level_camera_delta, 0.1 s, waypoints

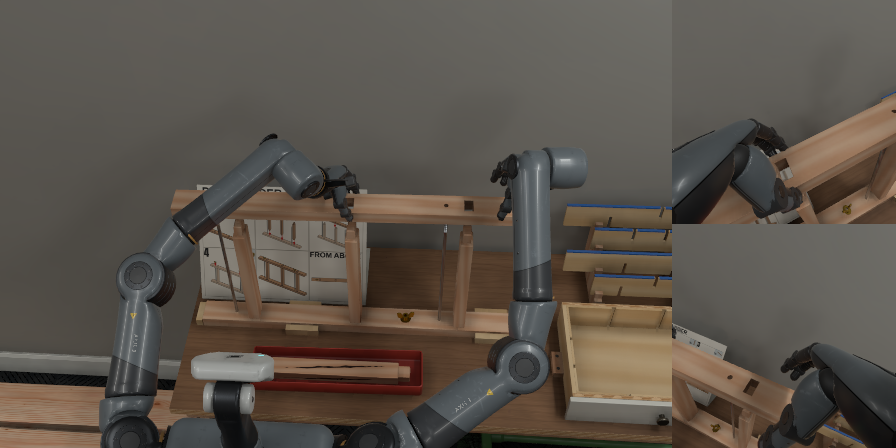R 275 1206 1185, -37 93 2, 9 1 100, 83, tips 17 -3 124, 28 96 125, 6 96 125, -13 40 67. L -32 1266 1230, 32 95 -4, -11 0 -99, 51, tips 18 -18 124, 27 -85 124, 6 -85 124, -14 -43 56. Base. Camera 1692, -3 73 68, 100 5 0

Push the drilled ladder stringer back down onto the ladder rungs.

R505500524500501499499t500500500i500500500m500500500r500500499 L499497498500500500485t503469492i501516499m498516496r500500500 B500500500
